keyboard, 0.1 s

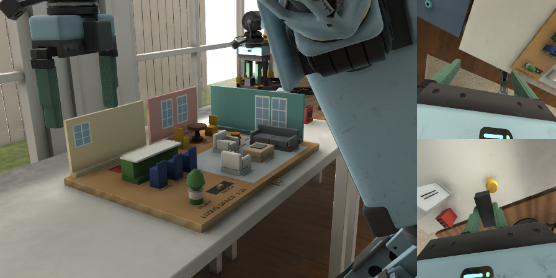R 160 253 1527, 0 100 0, -69 0 73, 27. L -172 124 555, 0 100 -1, 37 1 93, 110. Base. Camera 393, -1 30 95, 100 3 0

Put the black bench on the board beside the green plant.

R> x10 B -2 10 -0.6
